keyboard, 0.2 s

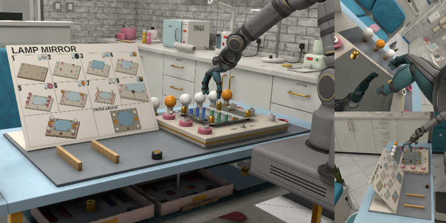R 165 280 1410, -1 100 -1, -48 1 88, 62, tips 13 2 105, 20 76 105, 6 76 105. Base. Camera 1234, 1 24 97, 100 -4 0

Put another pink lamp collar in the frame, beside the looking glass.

> d28 w44 e9
